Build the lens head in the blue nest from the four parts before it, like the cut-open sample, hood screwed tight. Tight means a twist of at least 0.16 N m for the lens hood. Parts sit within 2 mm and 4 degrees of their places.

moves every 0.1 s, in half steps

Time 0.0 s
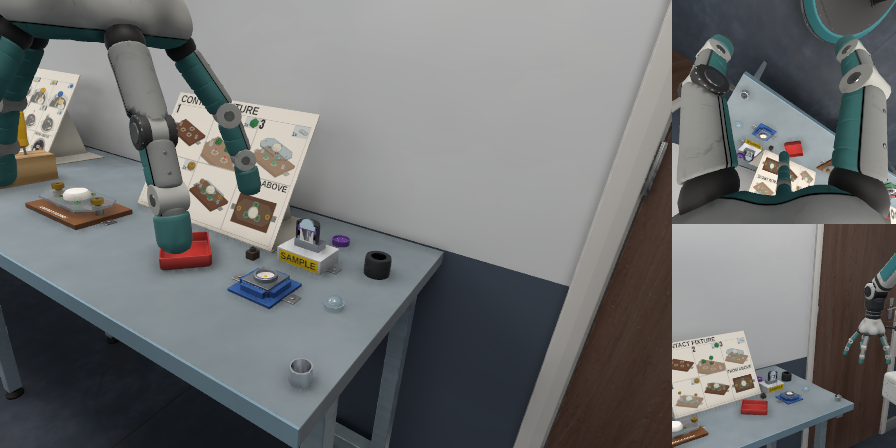C522 R464523314500600500430500572158t500410647i585472647m553573647r447573647l415472647e409394261

R500498498
B502500500
B507502500
B514503500
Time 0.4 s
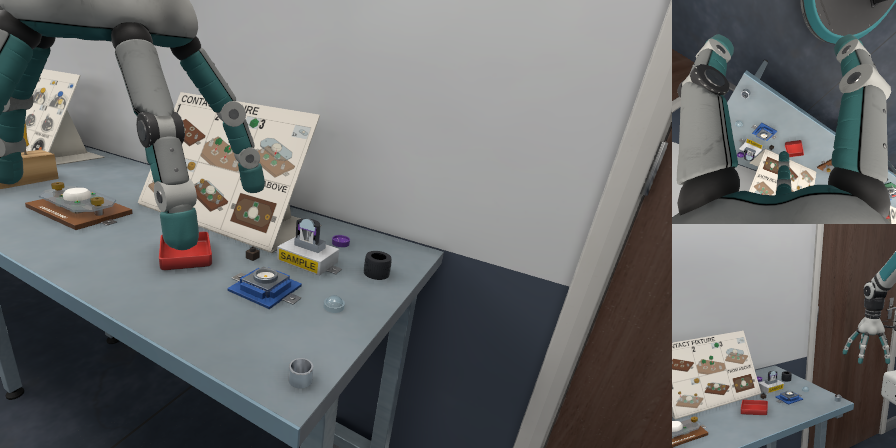C522 R465523315500600500430500572158t500410647i585472647m553573647r447573647l415472647e410394262

R500500500 B522505500
B529506500
B534507500
B539508500
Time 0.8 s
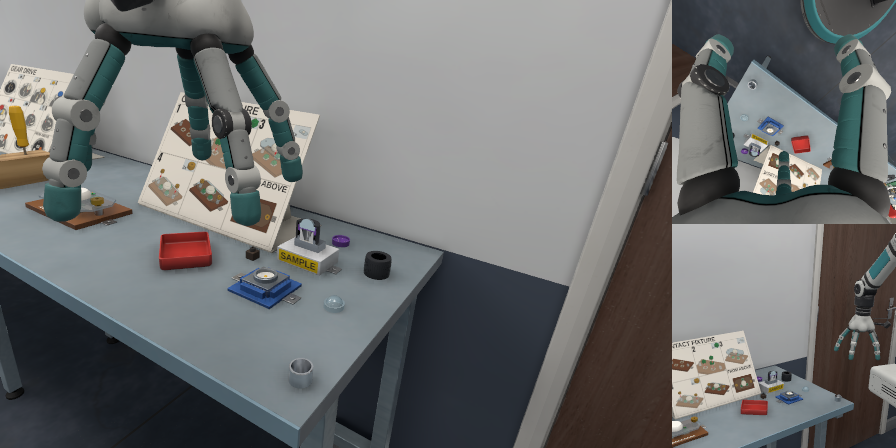C522 R473523327500600500430500572158t500410647i585472647m553573647r447573647l415472647e416394272

B544510500
B547511500
B549511500
B551511501
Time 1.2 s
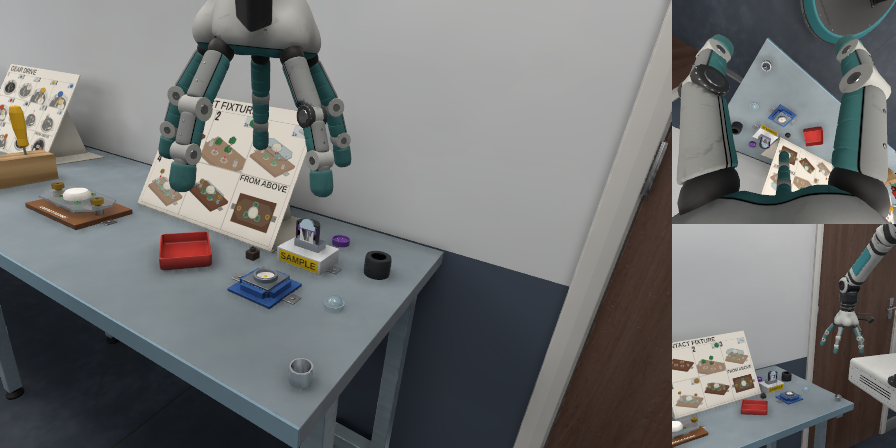C522 R485523345500600500430500572158t500410647i585472647m553573647r447573647l415472647e428394289

B552511501
B552511500
B550510500
B547510500
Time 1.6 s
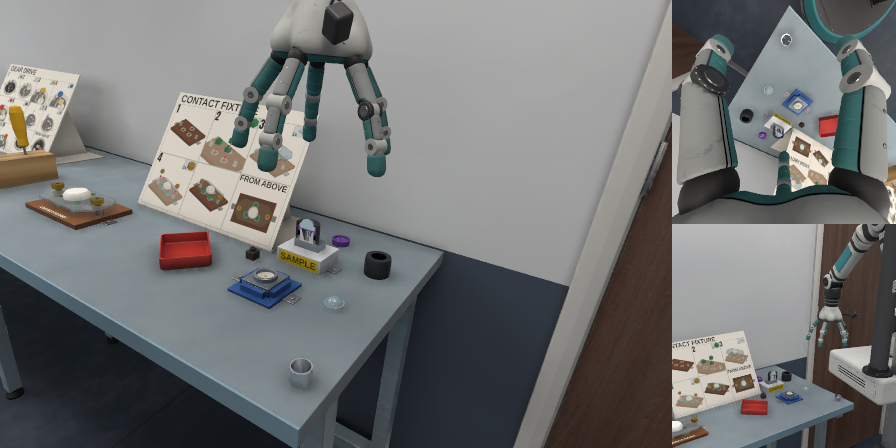C522 R498523364500600500430500572158t500410647i585472647m553573647r447573647l415472647e441394308

B543509500
B539508500
B534507500
B528506500
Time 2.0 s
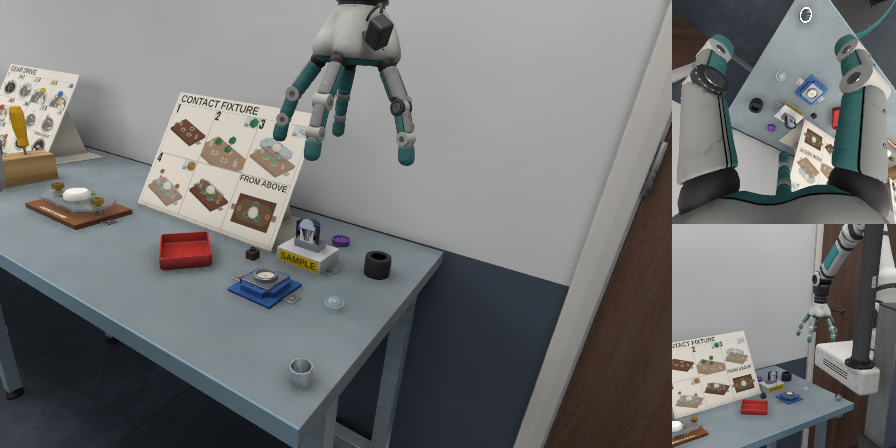C522 R507523378500600500430500572158t500410647i585472647m553573647r447573647l415472647e450393323

B522505500
B515504500
B507502500
hold
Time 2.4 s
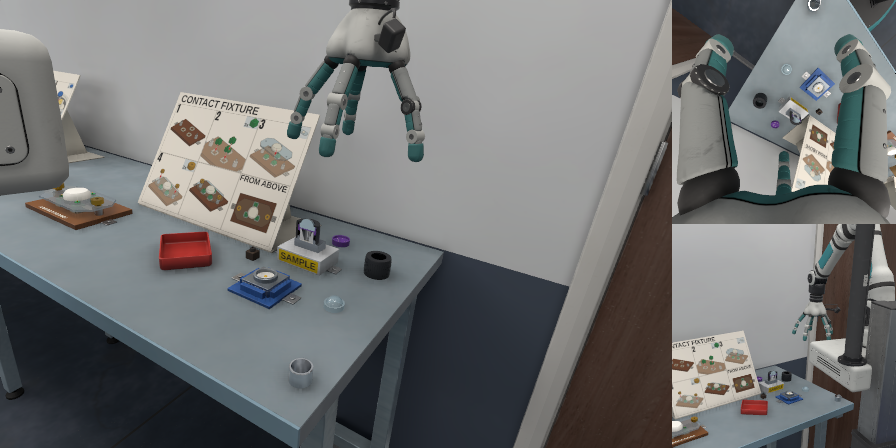C522 R510523383500600500430500572158t500410647i585472647m553573647r447573647l415472647e454393329

hold
hold
hold
hold
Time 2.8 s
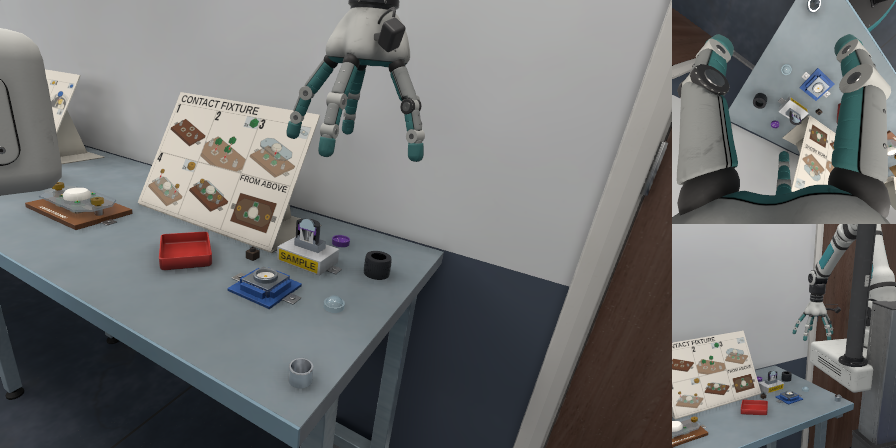C522 R510523382500600500430500572158t500410647i585472647m553573647r447573647l415472647e454394329

hold
hold
R495508487t500502500i498501500m499498500r501498500l502501500
R493520477t500505500i495502500m497496500r503496500l505502500
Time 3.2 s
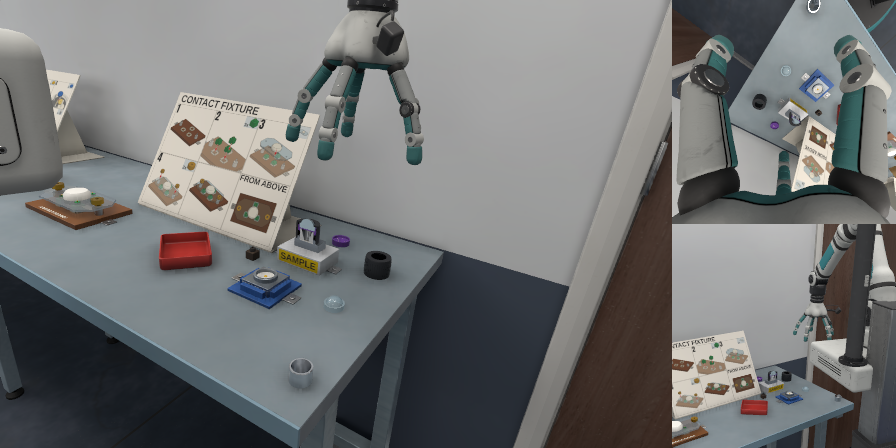C522 R509524381500600500430500572158t500411647i584473647m552572647r448572647l416473647e454394329

R490532467t500509500i492503500m495493500r505493500l508503500
R487542458t500510500i491503500m494492500r506492500l509503500
R482552448t500509500i490503500m494492500r506492500l510503500
R479558441t500507500i490503500m494492500r506492500l510503500
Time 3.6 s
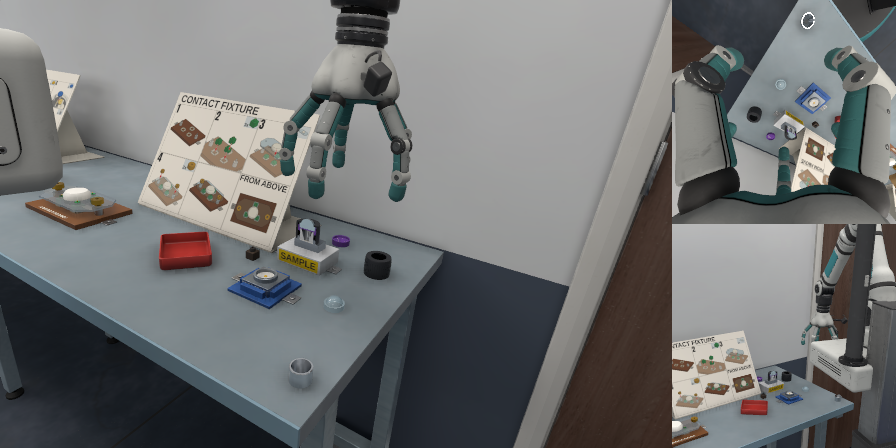C522 R506535372500600500430500572137t500423647i573477647m545562647r455562647l427477647e456394328

R479560439t500506500i490503500m494491500r506491500l510503500
R479560441t500506500i490503500m494491500r506491500l510503500
R479562441t500506500i490503500m494491500r506491500l510503500
R479562441t500507500i490503500m493491500r507491500l510503500
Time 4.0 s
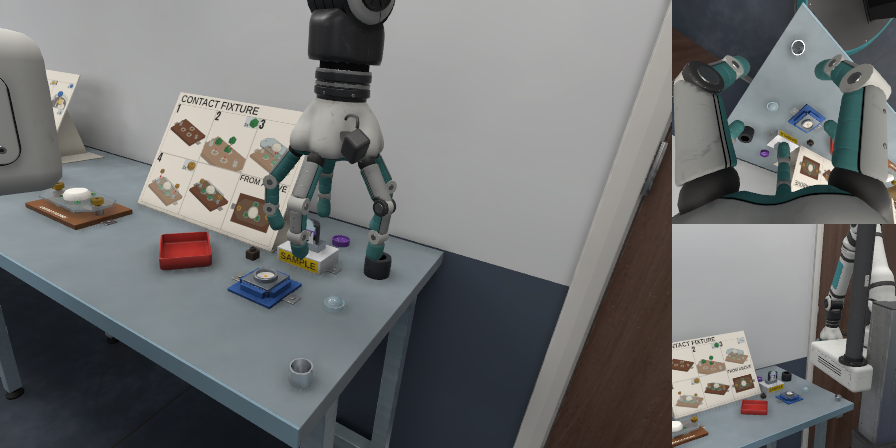C522 R501549359500600500430500572115t500431647i561480647m538551647r462551647l439480647e461396329

R480564443t500508500i489503500m493491500r507491500l511503500
R482566448t500508500i489504500m493491500r507491500l511504500
R483570456t500508500i489504500m493491500r507491500l511504500
R486572462t500508500i489504500m493491500r507491500l511504500
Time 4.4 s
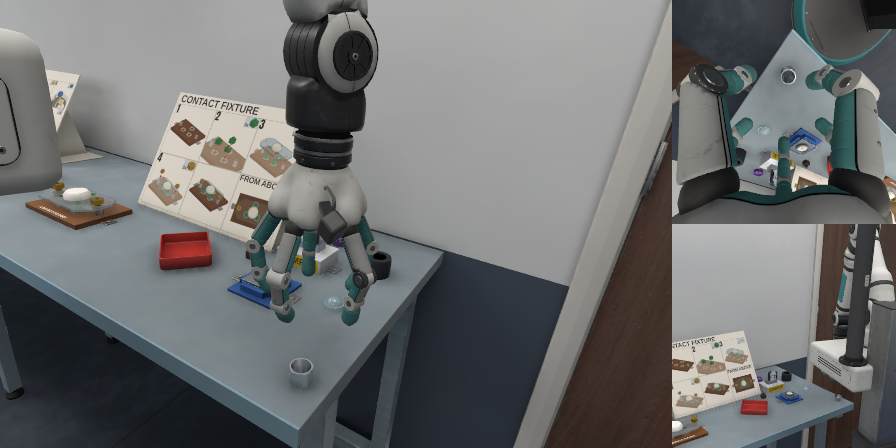C522 R498564349500600500430500572090t500441647i548484647m530541647r470541647l452484647e471403332

R489566473t500509500i489504500m493490500r507490500l511504500
R494558481t500510500i489504500m493490500r507490500l511504500
R497542490t500510500i489504500m493490500r507490500l511504500
R497526494t500511500i494502500m496495500r504495500l506502500
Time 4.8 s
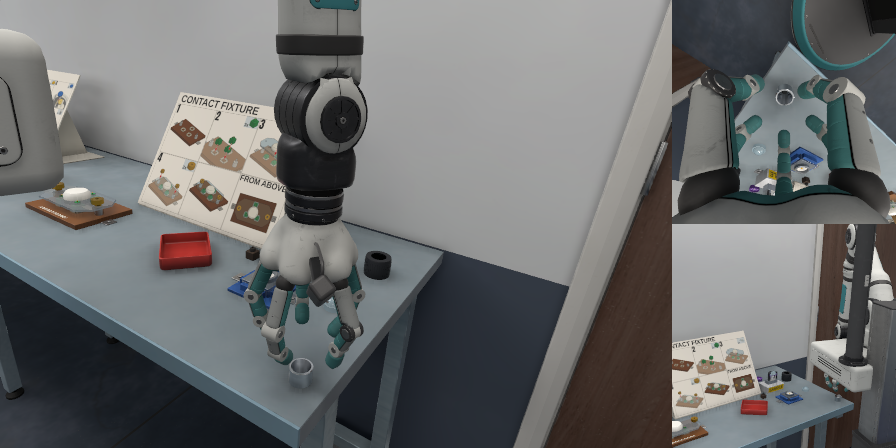C522 R497576345500600500430500572064t500453647i535489647m521530647r479530647l465489647e481412336

R498512498t500511499i494502499m496495499r504495499l506502499
Rt500511499i495501499l505501499
Rt500505500i498500500m499499500r501499500l501500500
R498498498t500506498i489503496m493491496r507491496l511503496
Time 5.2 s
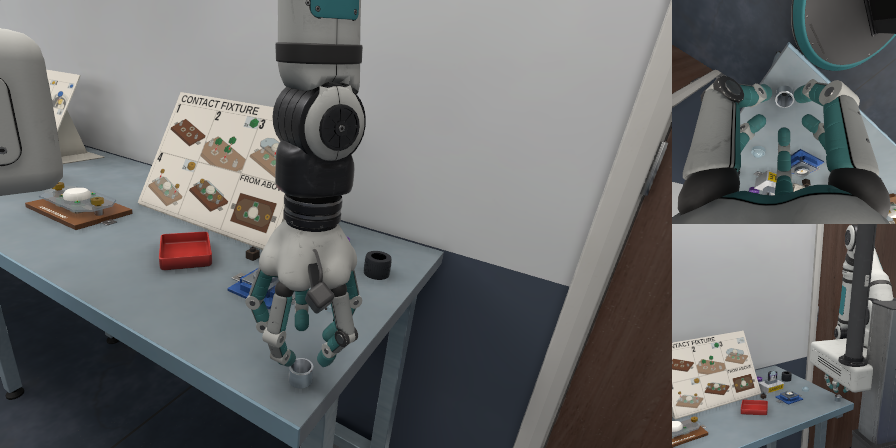C522 R497577345500600500430500572051t500464646i531490647m519526647r481526647l469490646e483414337

Rt500501500i499500500m500499500r500499500l501500500
Rt500503500
Rt500502501
Rt500503499i495502498m497496498r503496498l505502498
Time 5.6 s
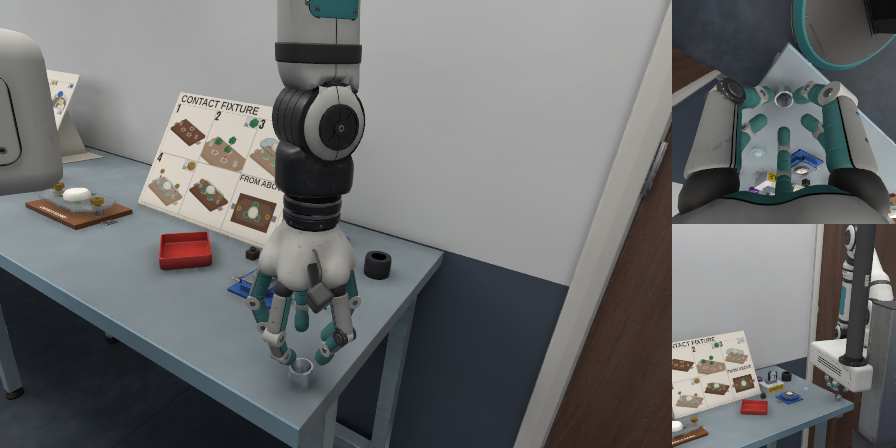C522 R497577345500600500430500572047t500467646i529490646m518525646r482525646l471490646e483414337

Rt500512495i482506492m488484492r512484492l518506492
Rt500500501i501500500m500501500r500501500l499500500
Rt500505499i496501499m497497499r503497499l504501499
R498498496t500495503i511497505m507510505r493510505l489496505
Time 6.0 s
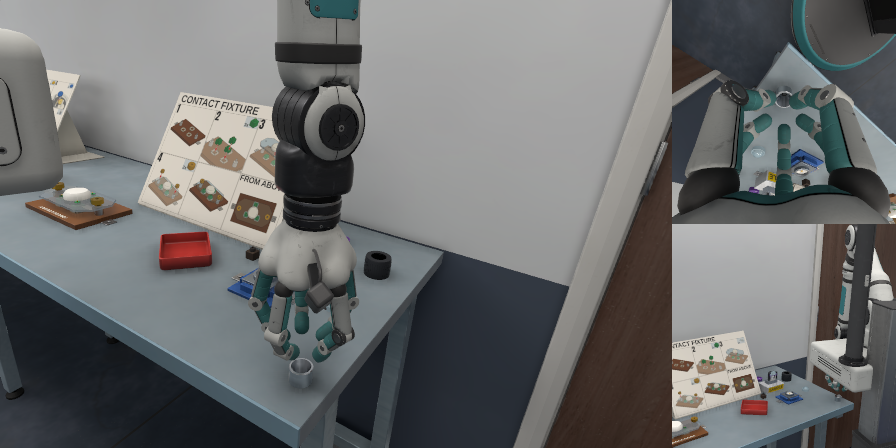C522 R497577345500600500430500572034t500472645i522493644m514519644r486519644l477493644e483414337

Ri507498503m505506503r495506503l493498503
R500498498
hold
hold
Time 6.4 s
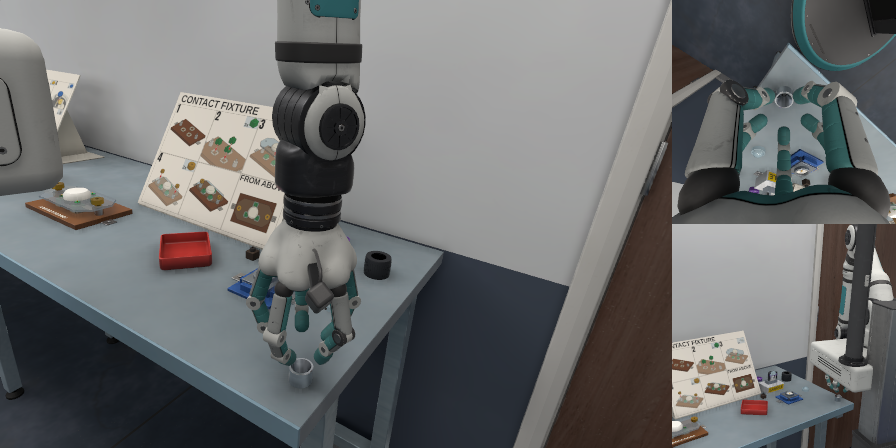C522 R497577345500600500430500572046t500469647i529491647m518525647r482525647l471491647e483413337

R498518502
R498536504
R500546504
R502544500
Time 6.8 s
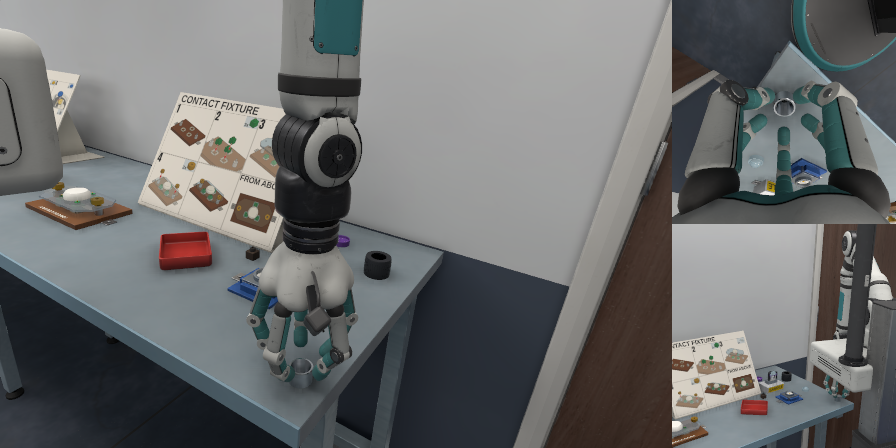C522 R497585346500600500430500572046t500469647i529491647m519525647r481525647l470491647e487420340

R498532498
R498516498
hold
R500500498
hold
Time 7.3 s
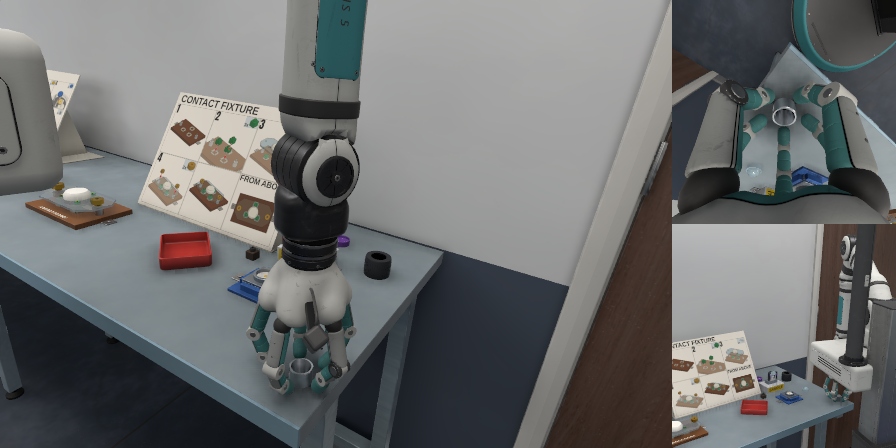C522 R497588346500600500430500572046t500469647i529491647m519525647r481525647l470491647e489424342

hold
Rt500502500i498500500m499498500r501498500l502500500
Rt500506500i495502500m497496500r503496500l505502500
Rt500509500i492503500m495493500r505493500l508503500
Rt500505500i495502500m496496500r503496500l505502500
